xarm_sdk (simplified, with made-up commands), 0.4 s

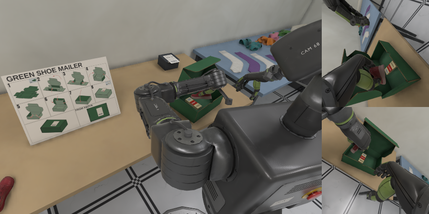R 437 -290 999, -1 0 -100, 94 33 -1, 60, tips 15 9 124, 21 84 125, 4 85 125, -13 85 122, -28 87 109. L 525 -119 947, 46 26 -85, -49 87 0, 14, tips 15 -30 124, 21 -58 125, 4 -59 125, -13 -56 121, -28 -56 109. Base. Camera -147 363 1516, 70 -28 -66, -27 -96 12
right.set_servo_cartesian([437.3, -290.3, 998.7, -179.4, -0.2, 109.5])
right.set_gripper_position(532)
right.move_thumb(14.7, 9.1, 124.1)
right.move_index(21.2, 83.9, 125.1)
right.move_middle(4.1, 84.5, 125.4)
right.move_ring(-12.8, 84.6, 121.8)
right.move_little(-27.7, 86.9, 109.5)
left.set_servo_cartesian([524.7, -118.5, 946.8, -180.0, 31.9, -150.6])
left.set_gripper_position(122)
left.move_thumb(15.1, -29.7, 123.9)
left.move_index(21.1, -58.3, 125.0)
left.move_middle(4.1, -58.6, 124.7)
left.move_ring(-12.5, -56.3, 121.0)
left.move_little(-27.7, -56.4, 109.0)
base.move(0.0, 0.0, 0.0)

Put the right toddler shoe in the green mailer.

right.set_servo_cartesian([437.1, -290.4, 998.9, -179.5, -0.2, 109.5])
right.set_gripper_position(535)
right.move_thumb(14.9, 9.3, 124.0)
right.move_index(21.2, 83.9, 125.0)
right.move_middle(3.9, 84.6, 125.1)
right.move_ring(-12.7, 84.8, 121.9)
right.move_little(-27.2, 86.7, 109.6)
left.set_servo_cartesian([524.5, -118.2, 947.1, -179.9, 32.0, -150.6])
left.set_gripper_position(0)
left.move_thumb(15.7, -37.5, 122.0)
left.move_index(20.7, -52.4, 123.0)
left.move_middle(4.2, -56.3, 123.7)
left.move_ring(-12.4, -56.5, 121.1)
left.move_little(-27.8, -56.3, 109.0)
base.move(32.4, -83.7, -0.4)
